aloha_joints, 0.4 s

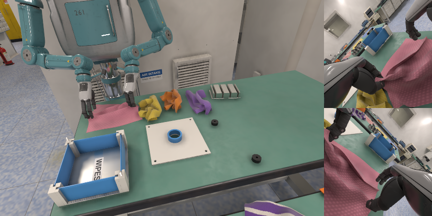R joints 18 18 -63 99 -14 -78 72, 374 -63 37, 2 -2 -100, 99 -10 2, 59, tips 15 10 124, 21 84 125, 4 84 125. L joints 7 22 -40 107 -3 -64 38, 393 126 54, 1 1 -100, -99 16 -1, 0, tips 16 -39 123, 21 -54 125, 4 -54 124. Torso joints 436. Base. Camera 1102 175 503, -81 10 -57, 18 98 -8
[0.115, 0.392, -0.695, 1.865, -0.048, -1.123, 0.657, 0.00, 0.016, -0.039, 0.123, 0.021, -0.054, 0.125, 0.004, -0.054, 0.124, 0.320, 0.306, -1.106, 1.729, -0.252, -1.364, 1.253, 0.61, 0.015, 0.010, 0.124, 0.021, 0.084, 0.125, 0.004, 0.084, 0.125, 0.436, 0.000, 0.000, 0.000]

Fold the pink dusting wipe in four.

[0.115, 0.392, -0.695, 1.864, -0.048, -1.122, 0.657, 0.00, 0.016, -0.050, 0.119, 0.021, -0.046, 0.122, 0.005, -0.051, 0.123, 0.319, 0.302, -1.116, 1.688, -0.260, -1.329, 1.273, 0.62, 0.015, 0.010, 0.124, 0.021, 0.084, 0.125, 0.004, 0.084, 0.125, 0.436, 0.000, 0.000, 0.000]
